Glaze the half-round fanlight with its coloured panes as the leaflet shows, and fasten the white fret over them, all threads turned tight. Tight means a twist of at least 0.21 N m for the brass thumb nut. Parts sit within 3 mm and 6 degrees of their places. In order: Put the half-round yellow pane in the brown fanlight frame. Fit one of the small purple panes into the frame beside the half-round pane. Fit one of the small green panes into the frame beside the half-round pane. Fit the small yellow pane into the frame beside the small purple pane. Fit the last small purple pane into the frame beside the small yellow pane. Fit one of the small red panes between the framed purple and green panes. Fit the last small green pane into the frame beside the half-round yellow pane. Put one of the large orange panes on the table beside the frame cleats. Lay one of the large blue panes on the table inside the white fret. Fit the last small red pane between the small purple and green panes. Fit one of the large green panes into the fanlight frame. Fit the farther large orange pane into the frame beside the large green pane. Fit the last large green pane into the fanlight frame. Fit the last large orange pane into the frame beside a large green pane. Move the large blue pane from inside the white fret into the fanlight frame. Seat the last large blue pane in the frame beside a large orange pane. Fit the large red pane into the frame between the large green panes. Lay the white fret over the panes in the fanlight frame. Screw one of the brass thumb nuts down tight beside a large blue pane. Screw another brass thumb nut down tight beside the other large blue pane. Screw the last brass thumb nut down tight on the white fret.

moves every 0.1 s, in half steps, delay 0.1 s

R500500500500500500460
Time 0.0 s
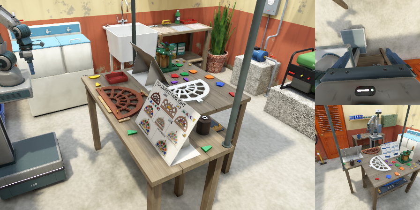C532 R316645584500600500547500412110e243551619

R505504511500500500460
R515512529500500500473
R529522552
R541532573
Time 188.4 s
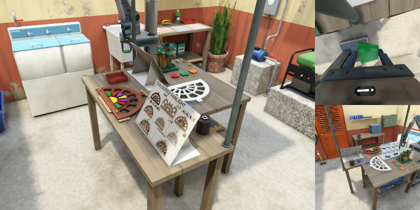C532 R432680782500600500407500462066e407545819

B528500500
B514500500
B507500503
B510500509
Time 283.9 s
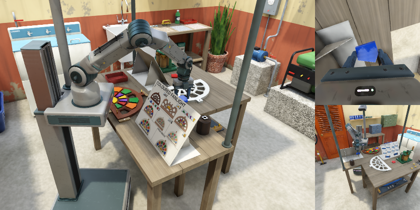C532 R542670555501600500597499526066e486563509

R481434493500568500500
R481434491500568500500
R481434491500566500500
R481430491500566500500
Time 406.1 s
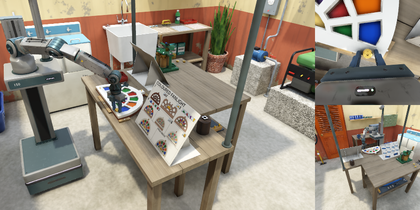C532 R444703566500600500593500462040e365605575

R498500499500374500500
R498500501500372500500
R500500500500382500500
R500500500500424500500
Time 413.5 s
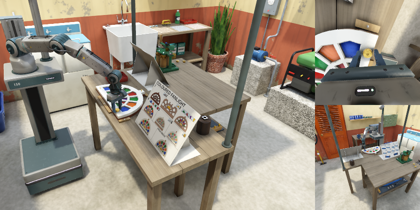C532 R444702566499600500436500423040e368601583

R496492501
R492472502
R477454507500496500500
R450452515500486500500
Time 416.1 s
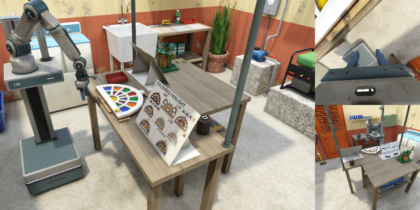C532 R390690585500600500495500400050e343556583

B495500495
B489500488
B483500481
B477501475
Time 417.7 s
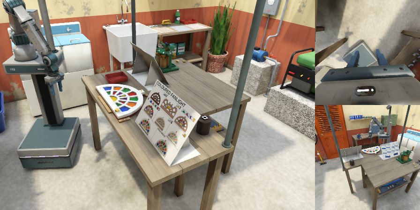C532 R335690600500600500449500414050e293556621

B424506422
B422506420
B421506420
B421506418
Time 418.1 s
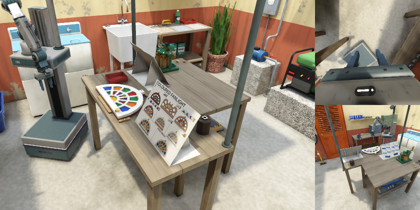C532 R313690617500600500431500428050e277556647

B421506418
B421506419
B422506419
B424506421
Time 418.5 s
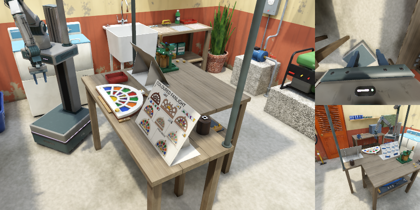C532 R297690636500600500418500443050e270556668

B425506423
B427506426
B430506428
B433505432
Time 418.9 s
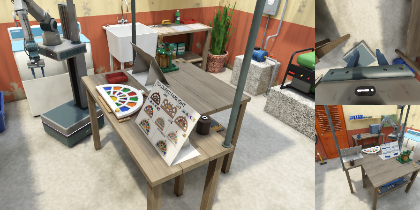C532 R285690659500600500407500463050e265556697

B437505436
B440504440
B445504443
R499500498 B449503450
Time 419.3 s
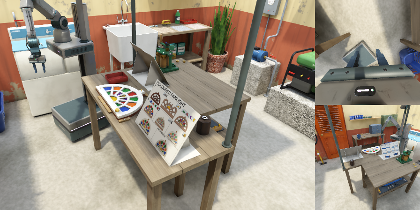C532 R278690683500600500401500483050e267556727

B454503454
B459502461
R502500499 B464502465
B470502473
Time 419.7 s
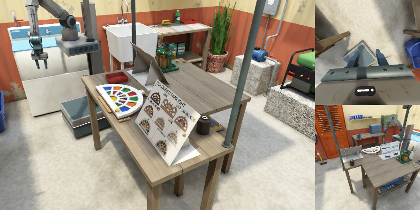C532 R277690697500600500400500496050e271556743

B475501478
B481501486
R502504499 B487501491
B493501495
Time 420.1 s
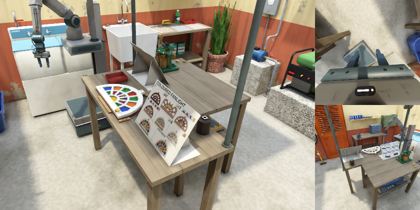C532 R278690704500600500400500501050e275556750

B497501498
R498500499 B496501498
B490501498
B483501499
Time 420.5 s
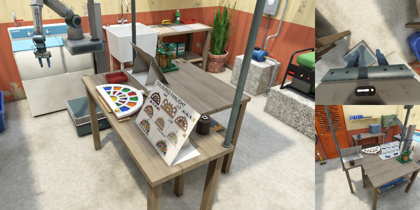C532 R279691705500600500400500502050e276556751

B477501502
B472500506
B466500508
B460500509
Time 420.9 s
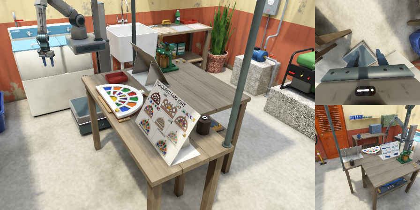C532 R287691712500600500400500503050e285556758

B455500509
B451499509
B447499509
B442499508
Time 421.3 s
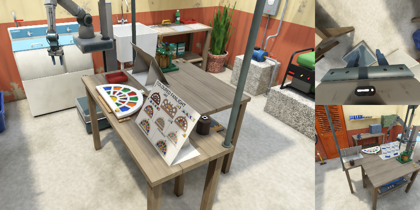C532 R302691720500600500400500503050e297556765

B438498507
B434498507
B431498505
B428498502
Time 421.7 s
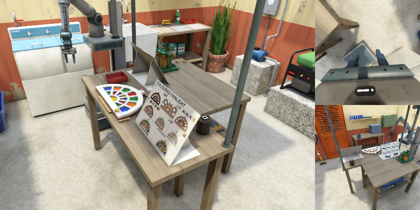C532 R328691734500600500400500502050e326556780

B426498501
B424498500
B422499499
B421499498
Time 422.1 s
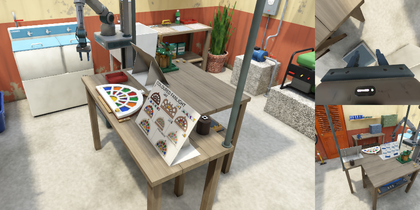C532 R355691750500600500400500501050e352556796

B420499498
B420499498
B420499498
B421499498
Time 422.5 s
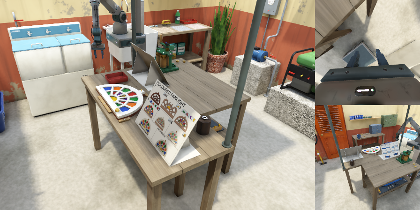C532 R383691767500600500400500501050e380556813

B422499498
B424499498
B426500498
B429500498
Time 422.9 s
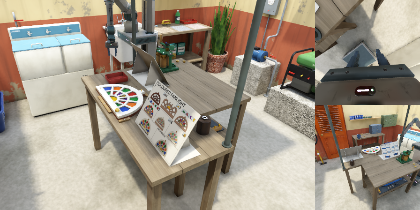C532 R407691781500600500400500501050e400556825

B431500499
B434500500
B438500500
B442500500
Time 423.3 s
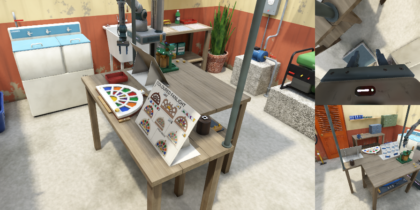C532 R433690798500600500400500501050e430556844

B447500500
B451500500
B456500500
B461500500
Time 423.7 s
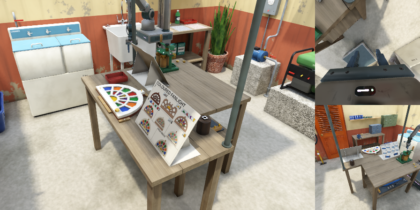C532 R448691807500600500400500501050e443556852

B466500500
B472500500
B478500500
B484500500
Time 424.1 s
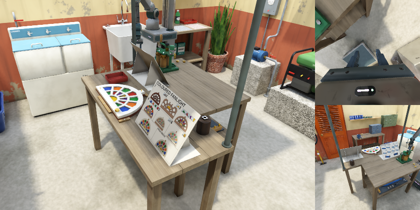C532 R460690815500600500400500501050e457556861

B489500501
hold
hold
hold
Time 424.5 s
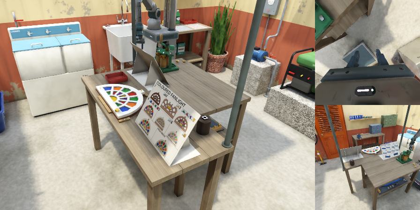C532 R462691816500600500400500501050e460556862

hold
hold
hold
hold
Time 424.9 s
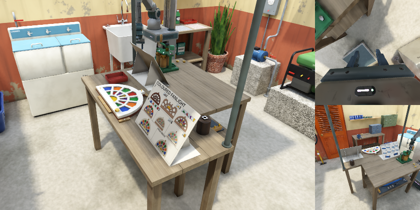C532 R462691816500600500400500501050e460556862

R519498509500496500500 B500500500
R542498521500488500500
R568500531500480500500
R585504537500472500500
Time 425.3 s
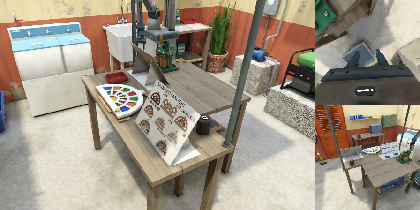C532 R470690819500600500400500494050e464554862

R598504539500464500500
R605504541500460500500
R606502539500456500500
R604502533500452500500
